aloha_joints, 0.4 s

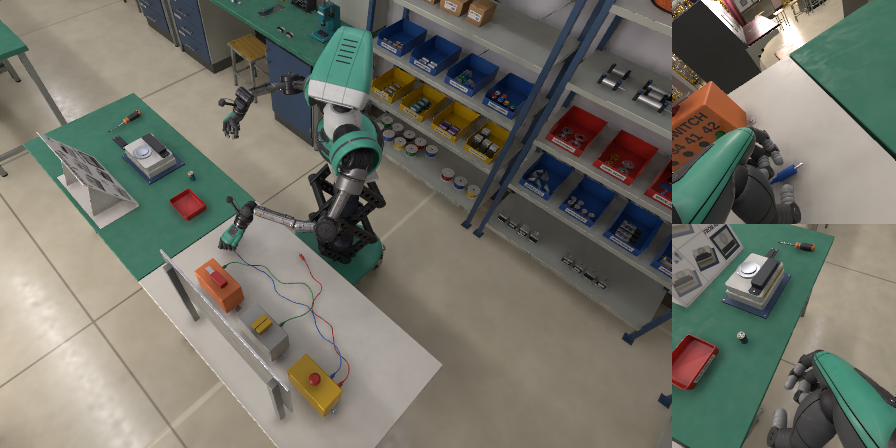R joints 32 58 -23 124 53 -95 111, 462 -236 225, 15 55 -82, 48 -77 -42, 15, tips 17 26 106, 17 68 108, 7 43 74, -10 40 66, -21 39 59. L joints 30 27 -39 89 7 -74 71, 557 187 18, 5 -12 -99, -85 -52 3, 15, tips 17 -26 106, 17 -68 108, 6 -43 74, -10 -40 66, -21 -39 59. Torso joints 317. Base. Camera 467 1247 1566, -20 -55 -81, -96 28 5
[0.524, 0.471, -0.684, 1.551, 0.117, -1.292, 1.236, 0.15, 0.017, -0.026, 0.106, 0.017, -0.068, 0.108, 0.006, -0.043, 0.074, -0.010, -0.040, 0.066, -0.021, -0.039, 0.059, 0.562, 1.007, -0.410, 2.157, 0.924, -1.664, 1.932, 0.15, 0.017, 0.026, 0.106, 0.017, 0.068, 0.108, 0.007, 0.043, 0.074, -0.010, 0.040, 0.066, -0.021, 0.039, 0.059, 0.317, 0.000, 0.000, 0.000]

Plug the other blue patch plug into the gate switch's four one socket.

[0.527, 0.469, -0.677, 1.531, 0.126, -1.282, 1.234, 0.16, 0.017, -0.026, 0.106, 0.017, -0.068, 0.107, 0.006, -0.043, 0.074, -0.010, -0.041, 0.066, -0.021, -0.039, 0.059, 0.562, 1.007, -0.410, 2.156, 0.924, -1.664, 1.932, 0.15, 0.017, 0.026, 0.106, 0.017, 0.069, 0.108, 0.007, 0.043, 0.074, -0.010, 0.040, 0.066, -0.021, 0.039, 0.059, 0.317, 0.000, 0.000, 0.000]
